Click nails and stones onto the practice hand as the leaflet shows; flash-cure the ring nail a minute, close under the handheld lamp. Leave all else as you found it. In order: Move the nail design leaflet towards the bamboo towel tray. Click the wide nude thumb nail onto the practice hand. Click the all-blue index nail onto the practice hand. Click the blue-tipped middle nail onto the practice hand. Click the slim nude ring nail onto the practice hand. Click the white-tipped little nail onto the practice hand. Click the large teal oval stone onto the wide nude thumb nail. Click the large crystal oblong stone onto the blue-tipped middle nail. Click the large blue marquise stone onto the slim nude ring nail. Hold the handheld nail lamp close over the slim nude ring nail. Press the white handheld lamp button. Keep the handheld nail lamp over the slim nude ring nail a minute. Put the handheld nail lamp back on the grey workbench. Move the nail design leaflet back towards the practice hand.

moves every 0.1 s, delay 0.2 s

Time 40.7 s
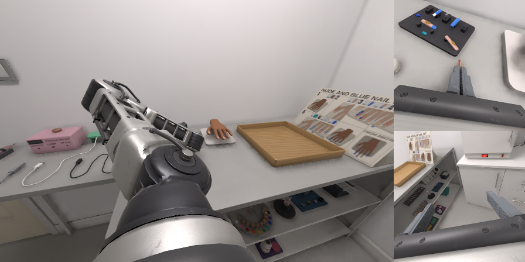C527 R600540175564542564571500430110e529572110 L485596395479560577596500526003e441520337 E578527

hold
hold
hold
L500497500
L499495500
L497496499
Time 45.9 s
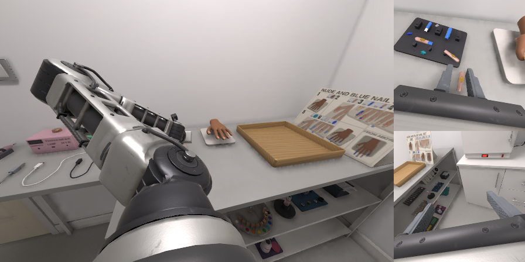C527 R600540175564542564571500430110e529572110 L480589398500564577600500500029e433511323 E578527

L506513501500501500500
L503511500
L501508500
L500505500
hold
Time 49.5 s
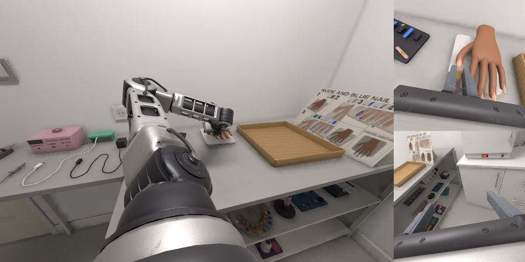C527 R600540175564542564571500430110e529572110 L517579405487564576599500517013e457520348 E578527

L497503516
L497504514500501500500
L498504508500501500500
L499504502
L500506499
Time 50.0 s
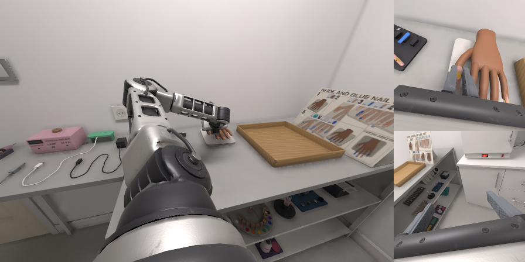C527 R600540175564542564571500430110e529572110 L516580412488564576599500516013e458520349 E578527

L501508498
L500509497
L500511497
L500511497
hold
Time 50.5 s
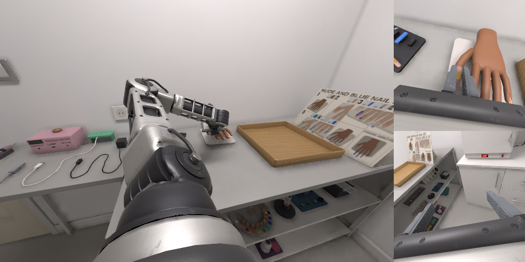C527 R600540175564542564571500430110e529572111 L516582413488563577599499515013e458521349 E578527

L500507498
L500504498
L500500499
L500496499
hold
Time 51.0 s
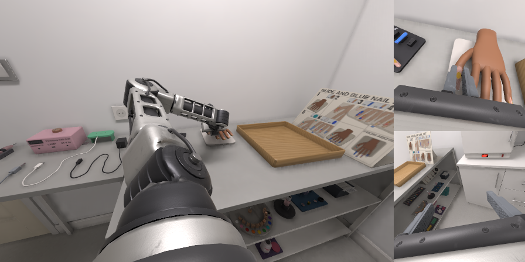C527 R600540175564542564571500430110e529572110 L516581413488563577599500515013e458521349 E578527

hold
L500499500
hold
hold
hold
L501494495
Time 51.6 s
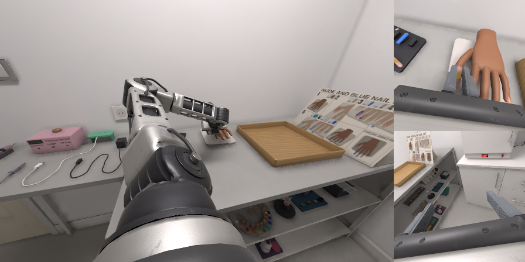C527 R600540175564542564571500430110e529572110 L516580412488564576599500515013e458520349 E578527

L501488490
L502488484
L503492481
L502496487
hold
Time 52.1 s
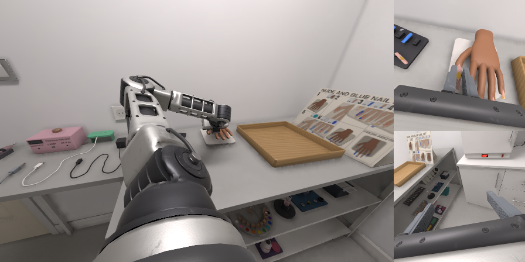C527 R600540175564542564571500430110e529572110 L517576406488564576599500515013e456519347 E578527

hold
hold
L500504507
L499508515
L497511517
L498510514
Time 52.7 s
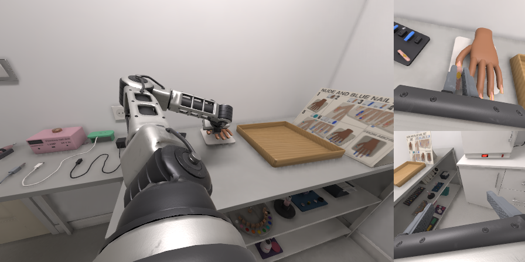C527 R600540175564542564571500430110e529572110 L517577407488564576599500515013e457519348 E578527

L499507509
L500506503
L500505501
L500505500
hold
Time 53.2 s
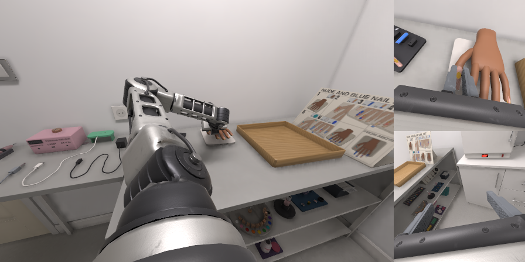C527 R600540175564542564571500430110e529572110 L516581412488564576599500515013e458520349 E578527

L500503498499501500500
hold
hold
L500505498
L501508498
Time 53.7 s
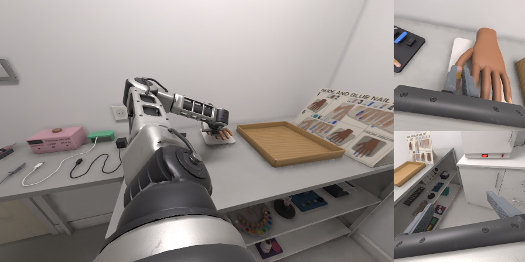C527 R600540175564542564571500430110e529572110 L516581413489564576599500515013e458520349 E578527

L501511497
L501513497
hold
hold
L501509498
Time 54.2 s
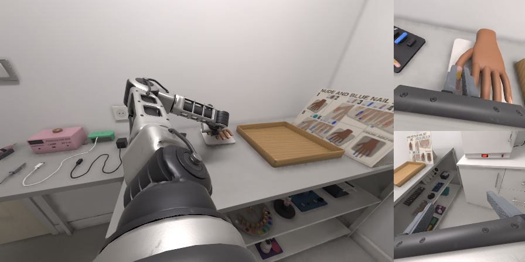C527 R600540175564542564571500430110e529572111 L516582413489562578599499515013e459521349 E578527

L500506498
L500502499
L500498499
hold
L500498499
hold
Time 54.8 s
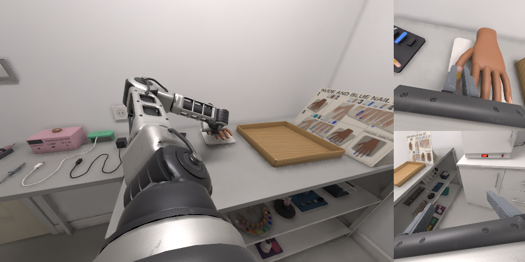C527 R600540175564542564571500430110e529572110 L516581412489564576599500514013e458520348 E578527

hold
hold
L500498500
hold
hold
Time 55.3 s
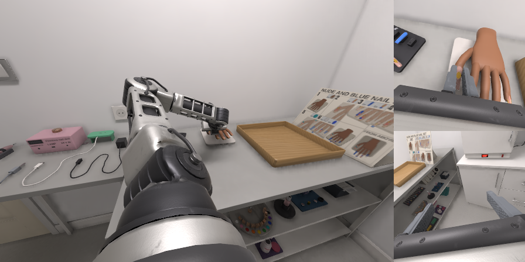C527 R600540175564542564571500430110e529572110 L516581412489565575599500514013e458520348 E578527

hold
L501494495
L502488489
L502487484
L503490482
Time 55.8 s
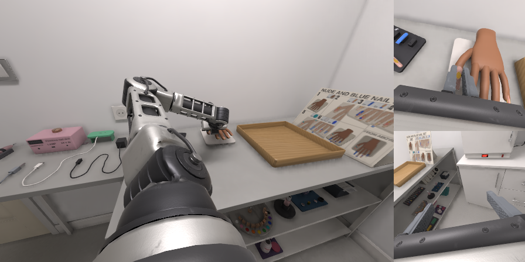C527 R600540175564542564571500430110e529572110 L516579411489564576599500515013e457519348 E578527

L502494487
hold
hold
hold
L499505508
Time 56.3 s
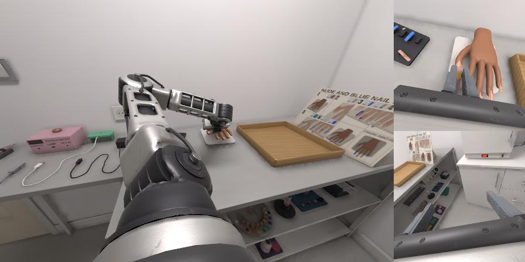C527 R600540175564542564571500430110e529572110 L517575405489565576599500515013e456518347 E578527

L498510516
L497512518
L497510515
L498508509
L500507503
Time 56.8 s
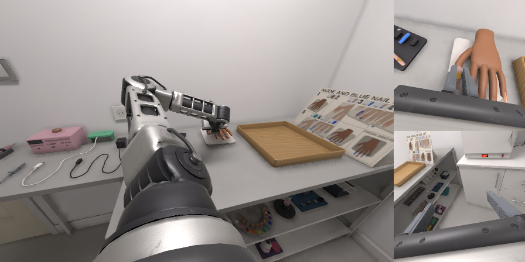C527 R600540175564542564571500430110e529572110 L516579412489565575599500515013e458519348 E578527

L500507500
L500507499
L500508497
L500511497
L500512497
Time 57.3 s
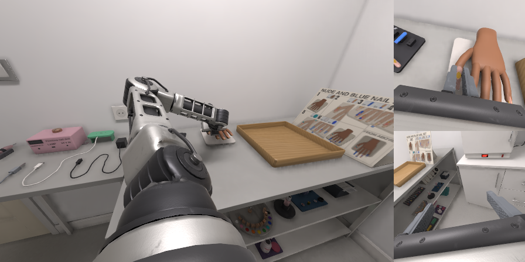C527 R600540175564542564571500430110e529572111 L516582413489563577599499515013e458520349 E578527

hold
hold
L500509498
L500506498
L500502499
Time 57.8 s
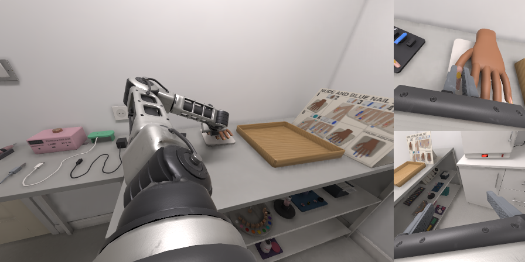C527 R600540175564542564571500430110e529572111 L516582413489562577599500515013e459520349 E578527

L500500499
L500499499
hold
hold
hold
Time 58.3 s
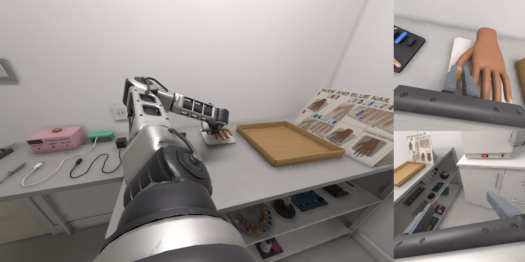C527 R600540175564542564571500430110e529572110 L516581412489564576599500514013e458520349 E578527

L500498499
hold
hold
L500500500500499500500
L500500501
hold
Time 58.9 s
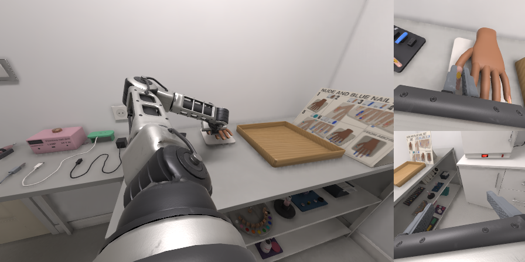C527 R600540175564542564571500430110e529572110 L516581412489565575599500515013e458520349 E578527

L500499500
L500494499
L500488498
L501485494e494500497
L502486492
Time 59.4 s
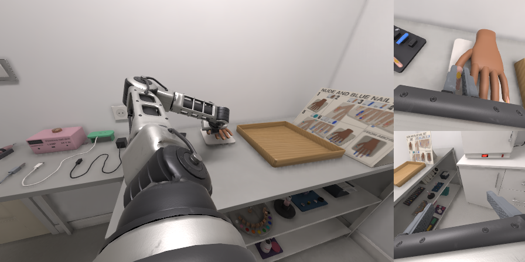C527 R600540175564542564571500430110e529572110 L516578412488565575599500515013e458519348 E578527

L500498498
L499510505
L499515507
L499513505
L499509503
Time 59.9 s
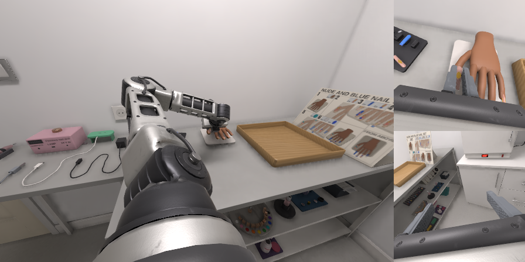C527 R600540175564542564571500430110e529571110 L516578412488565575599500515013e458520348 E578527

L500506501
L501506499499500500500
L500508499
L500511498498500500500
L500515498496501500500
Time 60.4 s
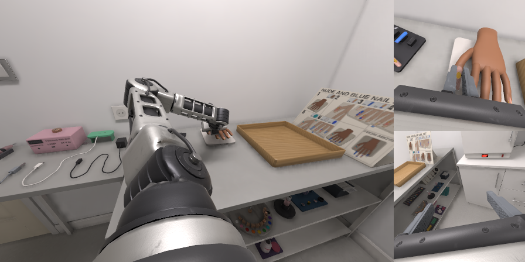C527 R600540175564542564571500430110e529572111 L516581413488564576599500516013e459521349 E578527

L501519497
L501522497495500500500
hold
hold
L501517498495501501500
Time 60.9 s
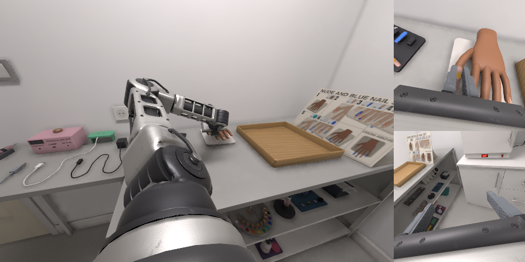C527 R600540175564542565571500430110e529572111 L516582413488563576599499516013e459521350 E578527

L500511498496501501500
L500505499
L500500500498500501500
L500499500
L500499500
hold
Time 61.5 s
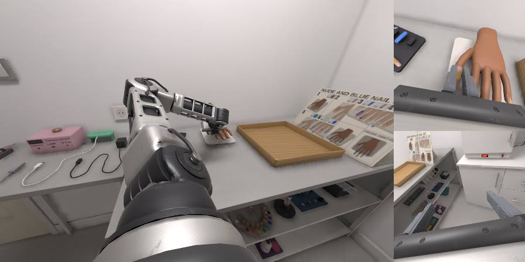C527 R600540175564542564571500430110e529571110 L516581413488565575599500515013e458520349 E578527

hold
hold
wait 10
L502492497
L505483492
L509478486
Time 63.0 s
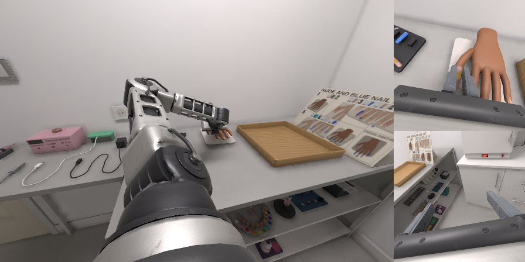C527 R600540175564542564571500430110e529571110 L516581412488565575599501515013e458520349 E578527

L512476481
L514476478
L513478479
L508486487
hold
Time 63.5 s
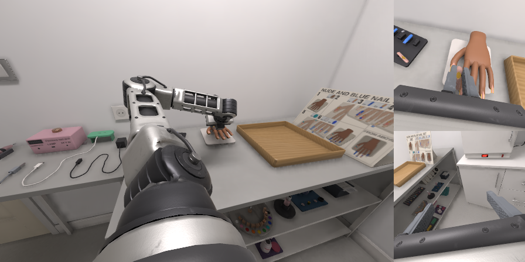C527 R600540175564542564571500430110e529572110 L522568403488565575599500515013e458520349 E578527

hold
hold
L493514512
L486527524
L483531527500501499500
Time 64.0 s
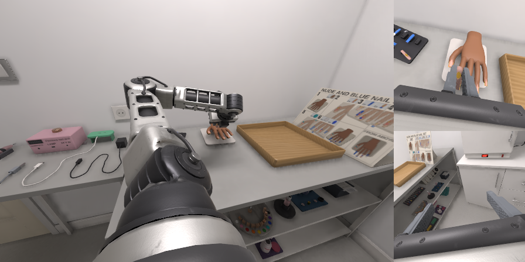C527 R600540175564542564571500430110e529572110 L522568403488565575599501516013e458520349 E578527

L485527523
L491520513
L498513504
L500509500
L500507499499500500500
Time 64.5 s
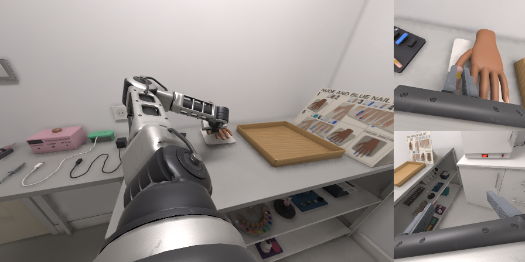C527 R600540175564542564571500430110e529572110 L516581412489565575599500515013e458520349 E578527

L500509498
L501511498497500500500
L501514498
L501517497496500500500
hold
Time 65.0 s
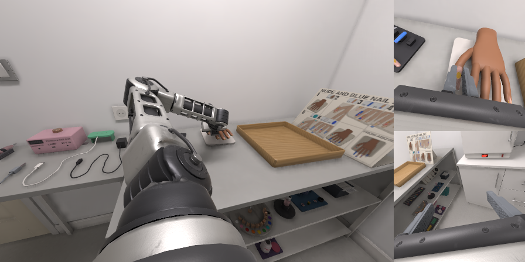C527 R600540175564542564571500430110e529572111 L516582413489564576599499515013e459520349 E578527

hold
L501513498
L500508498497500501500
L500503499
L500499500499500500500
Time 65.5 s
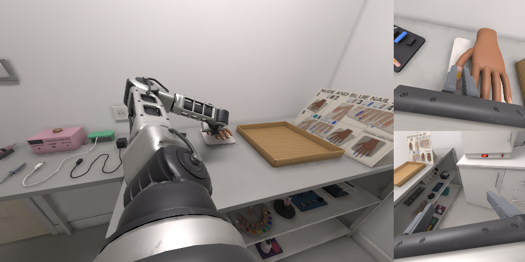C527 R600540175564542564571500430110e529572111 L516581413489564576599500515013e459520349 E578527

L500498500
hold
hold
hold
hold
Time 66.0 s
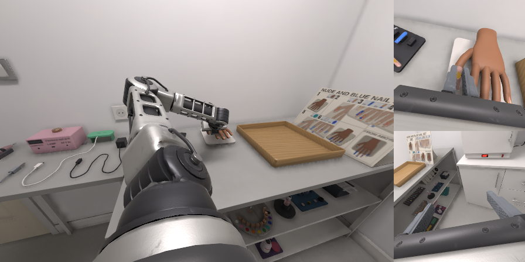C527 R600540175564542564571500430110e529571110 L516581413489564576599500515013e458520349 E578527

hold
L500501499
L500502499
hold
L501501500500500500510
L501500500500500500506
hold
L499500500
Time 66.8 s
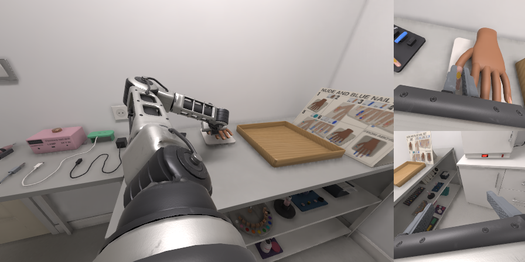C527 R600540175564542564571500430110e529571110 L516581412489564576599500515023e459520349 E578527

hold
hold
hold
L500500500500499500500
L500500500500498500500
hold
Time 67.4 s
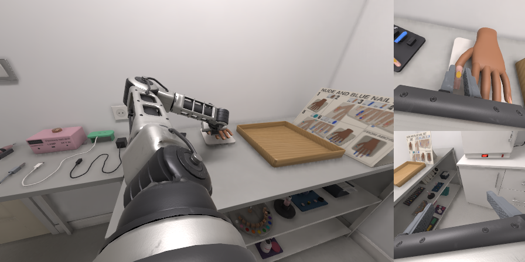C527 R600540175564542564571500430110e529571110 L516581412488564576599500516019e459520349 E578527

hold
L500499500
hold
hold
hold
L500500500500500500481
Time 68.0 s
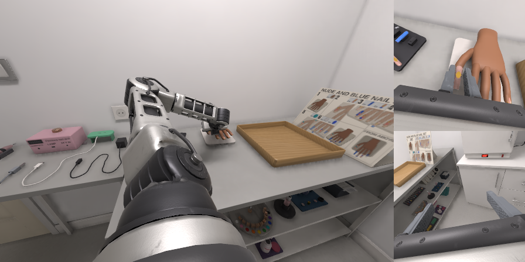C527 R600540175564542564571500430110e529571110 L516581412487564576599500517019e459520349 E578527

hold
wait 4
L500499500
L501499499500499500500
hold
L500502499
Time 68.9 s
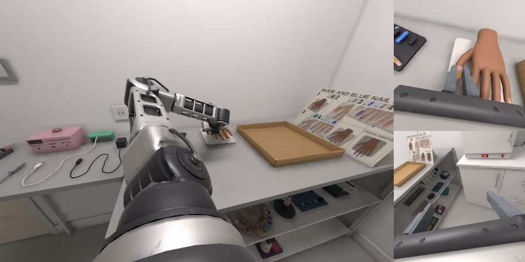C527 R600540175564542564571500430110e529571110 L516581412487564576599500517013e459520349 E578527

L500505499499500500500
L501508499498500500500
L501511498
L501514497497500500500
L501514497
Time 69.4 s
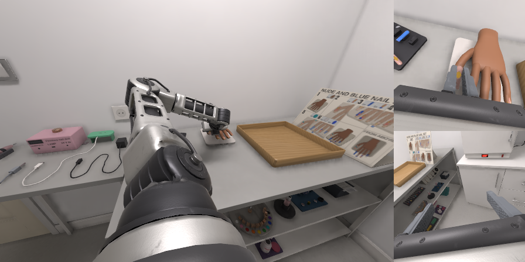C527 R600540175564542564571500430110e529572111 L516581413486564575598500518013e460521350 E578527

hold
hold
L501510498e499506501
L501506498497501500500e498504500
L501501499498501500500
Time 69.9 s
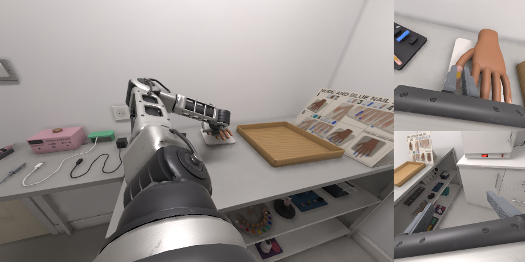C527 R600540175564542564571500430110e529572111 L516581413486564576598500519013e459521350 E578527

L501498499499500500500
L500497500
hold
hold
hold
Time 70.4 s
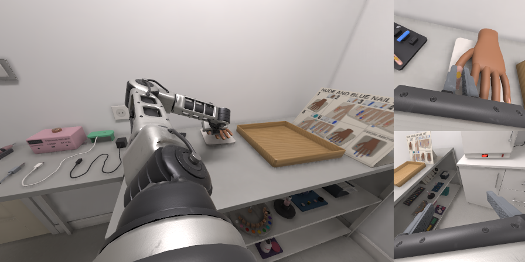C527 R600540175564542564571500430110e529571110 L516581412486565575598500518013e459521349 E578527

L501493499
L501485497
L501478493
L501479492
L500495498
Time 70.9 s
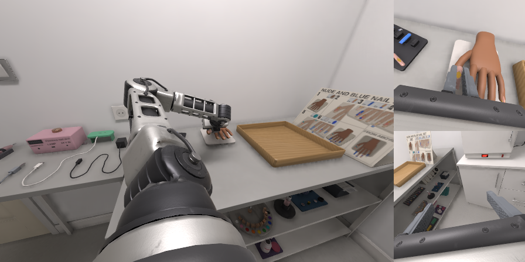C527 R600540175564542564571500430110e529572110 L516575411487565575598500518013e457520348 E578527

L499514505
L499520507
L499517505
L499511503
L500508501
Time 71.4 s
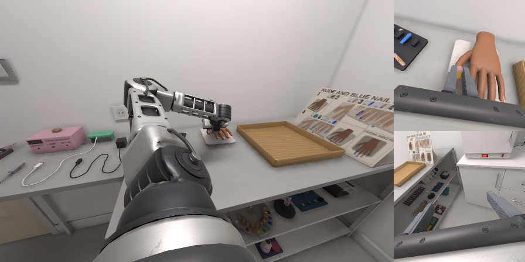C527 R600540175564542564571500430110e529572110 L516579412486565575598500518013e458521349 E578527

L500507499
L500508499499500500500
L501510498498500500500
L501513497496500500500
L501517497
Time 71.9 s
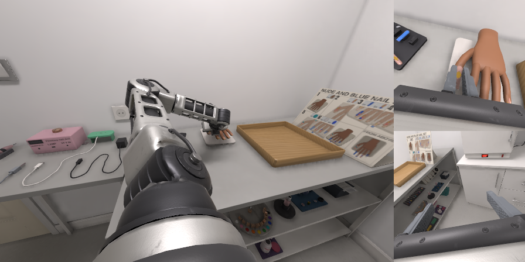C527 R600540175564542564571500430110e529572111 L516582413486564576598499519013e459521350 E578527

L501519496495501500500
L501520496
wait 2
L501515497495501500500
L501509498496501500500
L501503499497500500500
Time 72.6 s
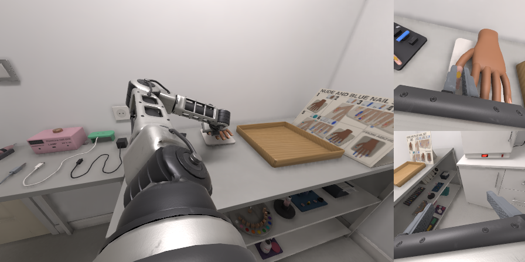C527 R600540175564542565571500430110e529572111 L516582413486563576598499518013e460521350 E578527

L501498499499500500500
L501497499
hold
hold
L501497499500500500510
